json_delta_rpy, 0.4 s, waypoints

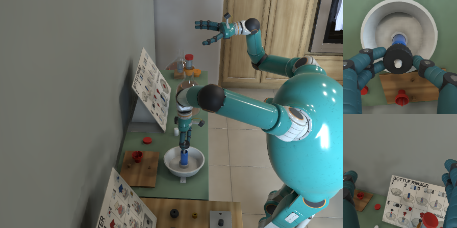R 521 -137 491, 83 55 -7, 55 -82 16, 126, tips 0 -75 146, 12 74 147, -12 74 147. L 460 208 135, 0 0 -100, -18 98 0, 37, tips 0 26 145, 12 -28 147, -12 -28 146. Base. Camera -62 1506 1269, 34 -75 -57, -91 -40 -1

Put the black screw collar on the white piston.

{"right": {"position": {"x": 0.0, "y": -0.3, "z": -0.3}}, "left": {"position": {"x": 0.1, "y": -0.2, "z": -10.3}, "rotation": {"roll": -0.1, "pitch": -0.1, "yaw": 0.1}, "grip": 0.17, "thumb": {"thumb_x": 0.0, "thumb_y": -14.4, "thumb_z": -4.6}, "index": {"index_x": 0.0, "index_y": 11.9, "index_z": -2.9}, "middle": {"middle_x": 0.0, "middle_y": 11.7, "middle_z": -2.5}}}
